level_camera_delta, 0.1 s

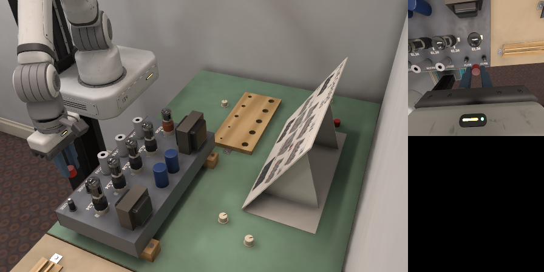R -339 593 648, 1 100 0, -44 0 -90, 20. Base. Camera 795, -3 62 78, 100 6 0

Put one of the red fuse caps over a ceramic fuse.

R487532477499500500494 B500500500
